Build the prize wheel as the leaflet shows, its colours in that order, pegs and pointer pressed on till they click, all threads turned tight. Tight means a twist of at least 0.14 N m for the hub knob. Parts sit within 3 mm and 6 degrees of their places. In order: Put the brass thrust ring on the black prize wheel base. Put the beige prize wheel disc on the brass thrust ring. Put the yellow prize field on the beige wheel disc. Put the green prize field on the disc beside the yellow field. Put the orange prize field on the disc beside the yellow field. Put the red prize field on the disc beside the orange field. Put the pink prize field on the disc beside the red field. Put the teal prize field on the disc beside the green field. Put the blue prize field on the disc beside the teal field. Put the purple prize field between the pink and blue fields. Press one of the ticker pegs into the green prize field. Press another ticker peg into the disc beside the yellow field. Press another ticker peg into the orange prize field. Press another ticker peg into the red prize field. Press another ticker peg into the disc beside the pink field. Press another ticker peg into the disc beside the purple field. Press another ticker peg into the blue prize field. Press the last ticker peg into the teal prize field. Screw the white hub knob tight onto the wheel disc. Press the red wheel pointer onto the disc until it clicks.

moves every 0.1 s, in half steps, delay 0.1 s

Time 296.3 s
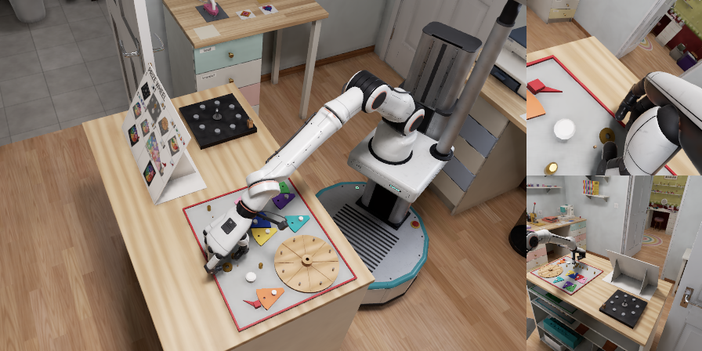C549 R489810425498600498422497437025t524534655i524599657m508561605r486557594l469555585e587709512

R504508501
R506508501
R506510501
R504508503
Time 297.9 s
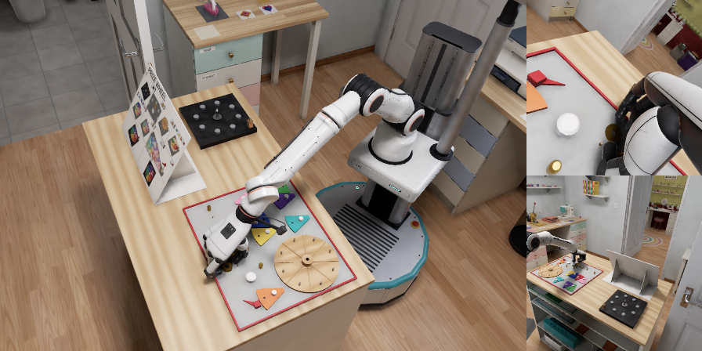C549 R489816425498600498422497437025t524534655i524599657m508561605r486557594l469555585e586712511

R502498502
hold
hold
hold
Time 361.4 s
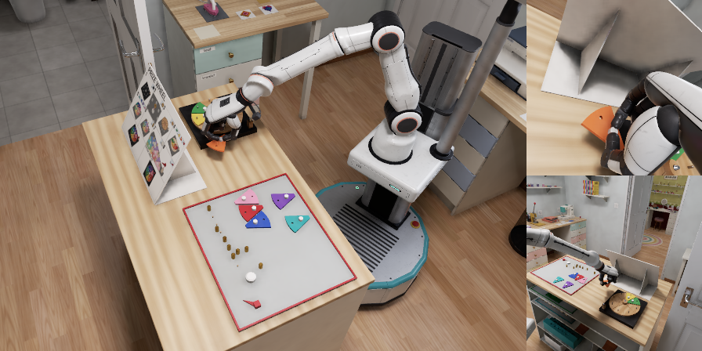C549 R476797548497600499400497498001t524549654i526578656m509564589r485561579l469559572e602686555

R468498602502488502500
R468498600500488502500
R475502587500490502500
R483510562502492502500
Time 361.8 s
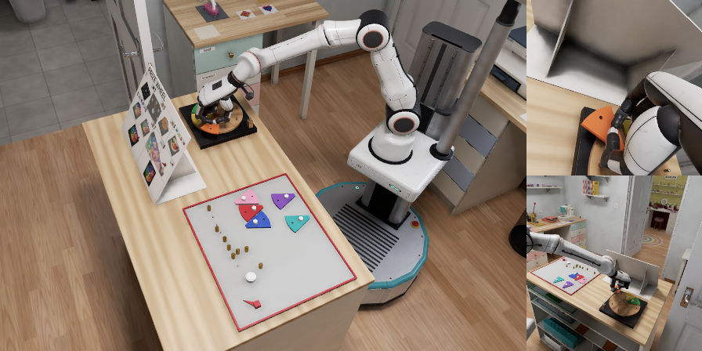C549 R468797572498600499401498488001t524549654i526578656m509564589r485561579l469559572e593692565

R490516537502494502500
R495510515
R501502504
hold
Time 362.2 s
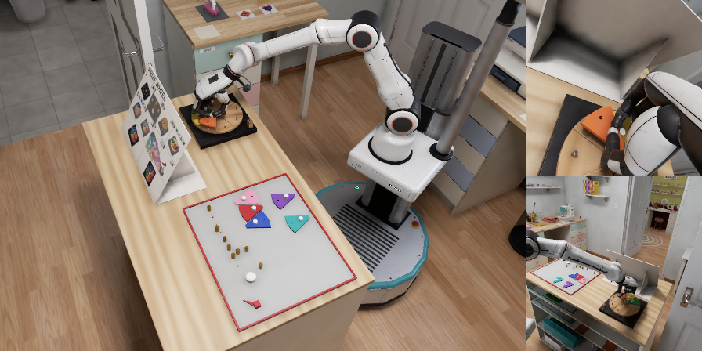C549 R465800580497600499401497484001t524549654i526578656m509564589r485561579l469559572e590694568

hold
hold
hold
R502498498
R505500497
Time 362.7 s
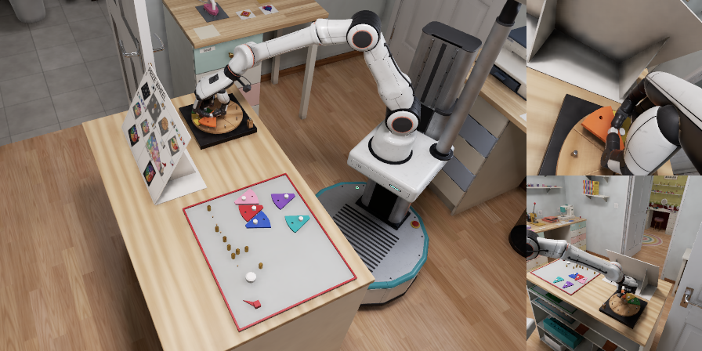C549 R466800580497600499401497484001t524549654i526578656m509564589r485561579l469559572e591694568

hold
hold
hold
R502502498
R503506496500502500500
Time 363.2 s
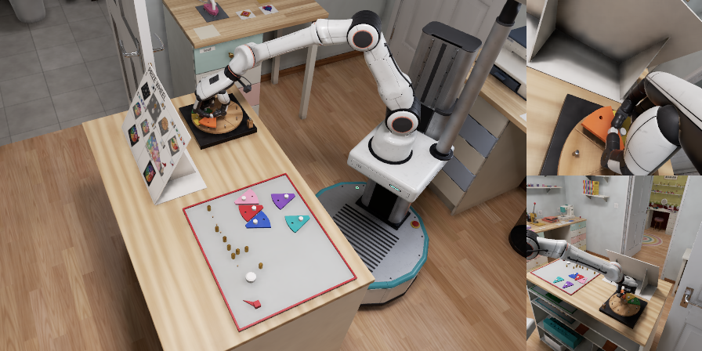C549 R466800579497600499401497484001t524549654i526578656m509564589r485561579l469559572e591694568

R505506497
R504504499500502500500
R500504500
R498504500
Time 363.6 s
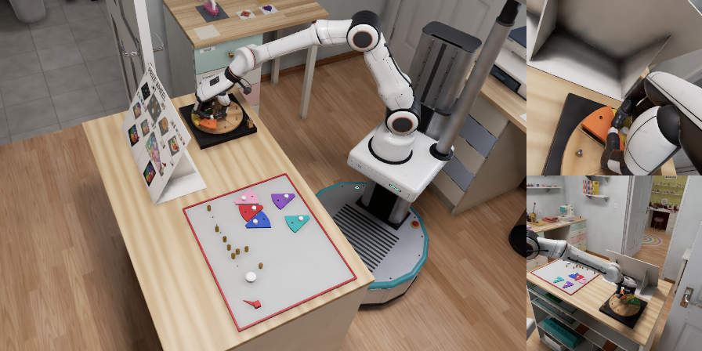C549 R466802579497600499401497485001t524549654i526578656m509564589r485561579l469559572e591694567

R500504500
R504502501
hold
R502498498
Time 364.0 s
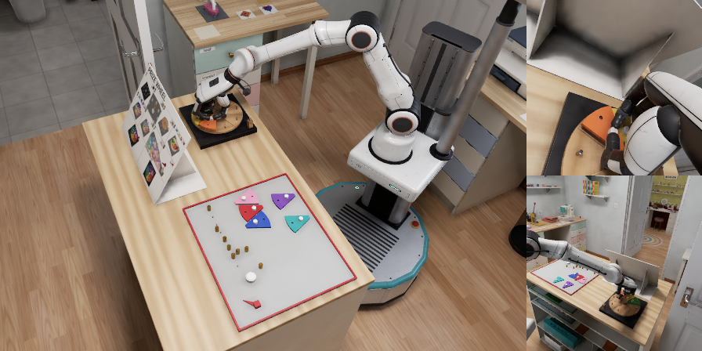C549 R466803579497600499401497486001t524549654i526578656m509564589r485561579l469559572e590694568

hold
hold
R500504500500490500500
R500510500500484500500
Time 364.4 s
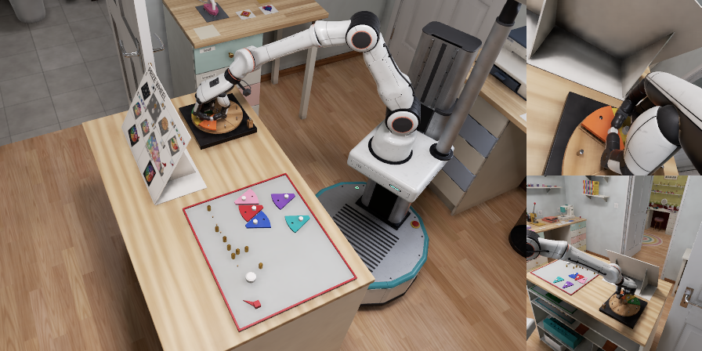C549 R466803579497600499401497486001t524549654i526578656m509564589r485561579l469559572e590694568

R506510499500502500500
R511504496500518500500
R505502497500504500500
R496502501500482500500
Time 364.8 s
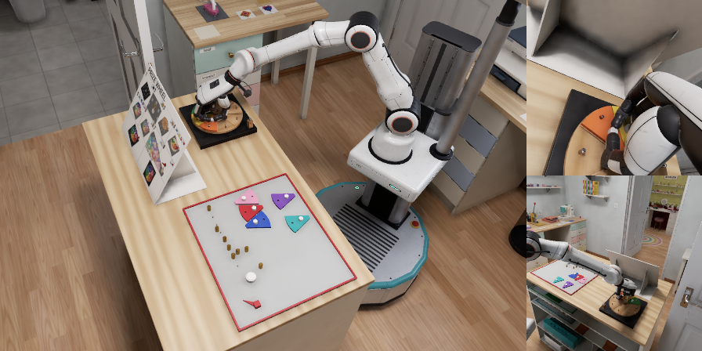C549 R467805579497600499401497486001t524549654i526579656m509564589r485561579l469559572e590694568

R498502502500488500500
R504500499500506500500
R505500497500510500500
hold
